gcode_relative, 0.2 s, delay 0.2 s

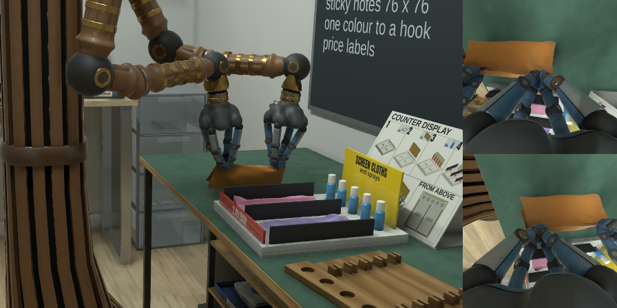R 391 -56 105, 15 0 -99, 69 -72 11, 1, tips 0 -10 182, 9 0 183, -3 11 184, -12 2 182. L 559 -59 104, -15 0 -99, 71 69 -11, 0, tips 0 10 183, 10 1 184, 1 -9 182, -11 -3 184. Base. Camera -237 -1751 548, 35 91 -23, 94 -35 4

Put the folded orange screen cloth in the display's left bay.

T1 G91 G1 X-0.1 Y-0.3 Z0.3 A0.0 B0.0 C0.0 S0.0
T2 G91 G1 X-0.3 Y0.0 Z0.2
T2 M100 (thumb) 0.0 -0.2 0.0
T2 M100 (index) 0.8 0.0 0.0
T2 M100 (middle) 0.0 0.1 0.0
T2 M100 (ring) -0.8 0.0 0.9
